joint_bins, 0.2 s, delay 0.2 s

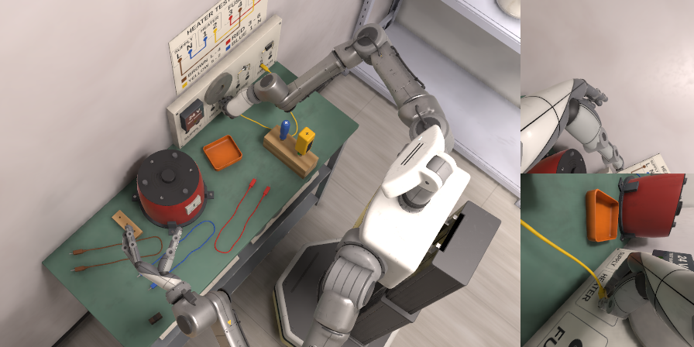R joints 65 52 -95 97 15 -26 4, 738 -159 80, 74 -22 -64, 9 97 -23, 1, tips 16 37 134, 18 60 135, 7 48 68, -11 46 60. L joints -16 59 21 135 40 -19 125, 526 416 447, 57 -81 15, -82 -57 3, 104, tips 9 10 133, 25 -112 135, 7 -113 135, -11 -113 131. Torso joints 773. Base. Camera 135 641 1755, 19 -36 -92, -81 -58 6

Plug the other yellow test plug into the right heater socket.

129 131 128 136 128 123 129 8 128 126 128 128 130 128 128 128 128 128 128 128 127 128 129 128 128 128 128 255 128 128 128 128 128 128 128 128 128 128 128 128 128 128 128 128
